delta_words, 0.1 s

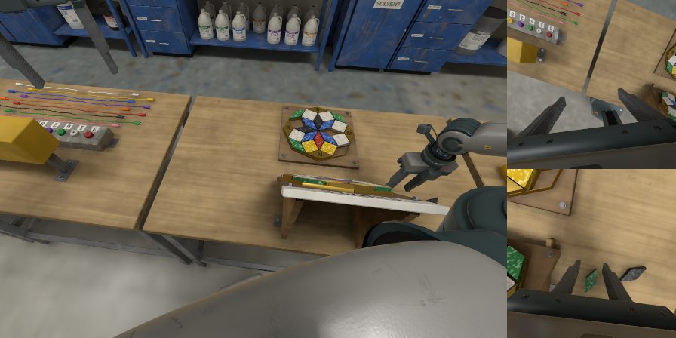R 490 654 350, 0 100 1, 100 0 -5, 53. L -359 265 402, 0 100 0, 94 0 34, 128. Base. Head -20 57. Camera 735, 0 84 54, 100 0 0

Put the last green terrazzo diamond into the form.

R right 5 down 10 near 58 tipnear 1 ccw 5 L right 0 tipaway 0 B500500500 E500500
